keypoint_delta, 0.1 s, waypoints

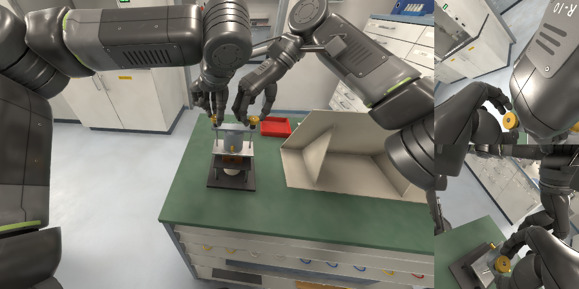R 90 230 365, 0 100 -1, -96 0 -28, 32, tips 15 23 124, 24 70 126, 7 71 125, -10 40 66, -21 39 59. L -10 230 377, 0 100 0, 35 0 -94, 32, tips 15 -23 124, 23 -70 125, 6 -71 125, -10 -40 66, -21 -40 59. Base. Head 18 37. Camera 464, -2 66 75, 100 2 0

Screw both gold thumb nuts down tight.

R500500500496501499505501503t500503500i499497500m500497500r500500498l499500500 L501500501497501503501501495t500498500i500500500m500502500l500500500 B500500500 E498499
